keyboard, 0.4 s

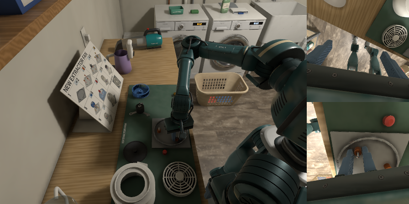R 94 673 463, 0 100 -1, -97 0 -25, 21. L 138 448 90, 0 100 0, -25 0 97, 110. Base. Camera 709, -1 70 71, 100 2 0

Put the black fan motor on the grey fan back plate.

R> a1 r13
